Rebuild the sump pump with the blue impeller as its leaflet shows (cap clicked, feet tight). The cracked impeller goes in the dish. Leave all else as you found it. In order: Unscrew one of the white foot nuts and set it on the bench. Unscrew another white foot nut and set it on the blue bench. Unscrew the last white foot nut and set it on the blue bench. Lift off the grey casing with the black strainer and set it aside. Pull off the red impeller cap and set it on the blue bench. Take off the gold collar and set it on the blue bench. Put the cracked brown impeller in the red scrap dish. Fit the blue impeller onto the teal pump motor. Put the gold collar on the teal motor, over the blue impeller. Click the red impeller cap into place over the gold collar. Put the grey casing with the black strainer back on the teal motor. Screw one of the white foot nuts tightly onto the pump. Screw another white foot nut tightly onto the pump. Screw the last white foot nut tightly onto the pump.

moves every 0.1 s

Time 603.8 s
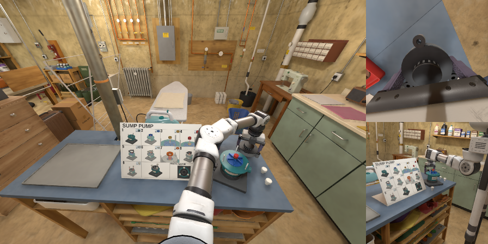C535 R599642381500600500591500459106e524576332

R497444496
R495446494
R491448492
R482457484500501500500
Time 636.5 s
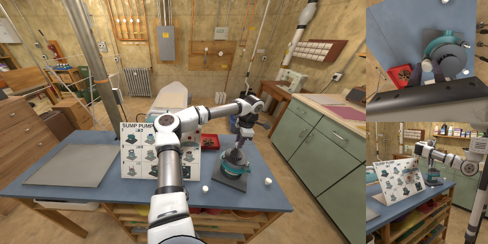C535 R572617363500600500478500402026e487566333

R498502501500559499500
R498502501500559500500
R498502501501560500500
R498502501501560500500
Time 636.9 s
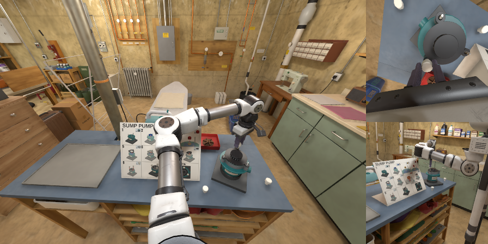C535 R572617363500600500411500454026e487569333

R498502501501559500500
R498502501501559499500
R498502502501560499500
R499502502501560499500
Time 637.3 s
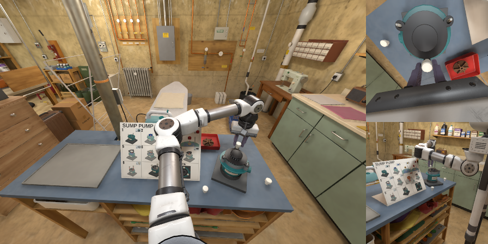C535 R572617363500600500408500539026e487571334

R499502502501560499500
R499502501501555499500
R499502501500535499500
R499502501500514500500
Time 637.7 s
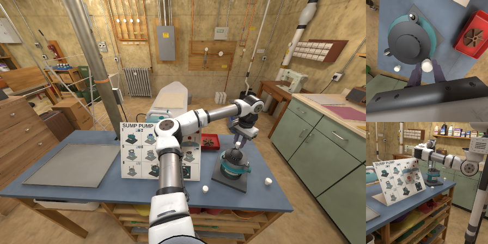C535 R572617363500600500449500586026e487572334

hold
hold
R499501501500499500510
R499501501500495500508
R499501501500477500500e498503500
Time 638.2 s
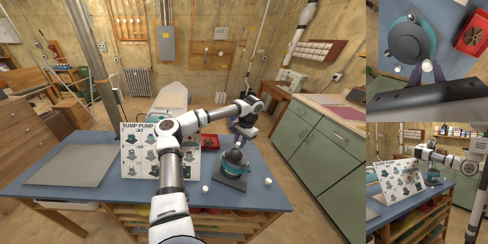C535 R572617363500600500448500586027e487572334

R499501501500456500500
R500500500500446500500
R500499500500445500500
R500500500499445500500
